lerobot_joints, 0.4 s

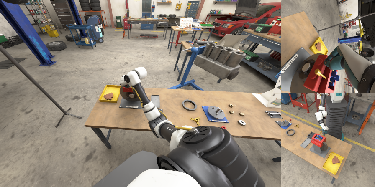R joints 30 15 103 28 -86 -53, 581 -289 264, 39 -30 -87, 62 78 1, 0, tips 19 41 125, 17 50 125, 6 44 66, -10 41 59, -22 41 54. Torso joints 403. Base. Head -35 44. Camera 59 -48 749, 58 -41 -70, -58 -81 0
{"j1.pos": 29.6, "j2.pos": 15.3, "j3.pos": 102.6, "j4.pos": 27.9, "j5.pos": -85.8, "j6.pos": -53.5, "grip.pos": 0, "thumb_x.pos": 18.6, "thumb_y.pos": 40.9, "thumb_z.pos": 124.6, "index_x.pos": 17.0, "index_y.pos": 50.0, "index_z.pos": 125.2, "middle_x.pos": 6.2, "middle_y.pos": 43.8, "middle_z.pos": 66.5, "ring_x.pos": -9.7, "ring_y.pos": 41.3, "ring_z.pos": 59.3, "little_x.pos": -21.7, "little_y.pos": 40.6, "little_z.pos": 53.9, "t1.pos": 402.9, "forward.pos": 0.0, "left.pos": 0.0, "turn_left.pos": 0.0, "pan.pos": -35.4, "tilt.pos": 44.3}

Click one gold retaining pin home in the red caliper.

{"j1.pos": 31.0, "j2.pos": 16.2, "j3.pos": 99.0, "j4.pos": 28.6, "j5.pos": -83.7, "j6.pos": -54.9, "grip.pos": 1, "thumb_x.pos": 15.6, "thumb_y.pos": 46.7, "thumb_z.pos": 122.6, "index_x.pos": 17.5, "index_y.pos": 46.8, "index_z.pos": 124.1, "middle_x.pos": 6.2, "middle_y.pos": 43.9, "middle_z.pos": 69.0, "ring_x.pos": -9.7, "ring_y.pos": 41.3, "ring_z.pos": 61.4, "little_x.pos": -20.7, "little_y.pos": 39.7, "little_z.pos": 55.8, "t1.pos": 402.8, "forward.pos": -0.2, "left.pos": 0.1, "turn_left.pos": 0.0, "pan.pos": -35.4, "tilt.pos": 44.3}
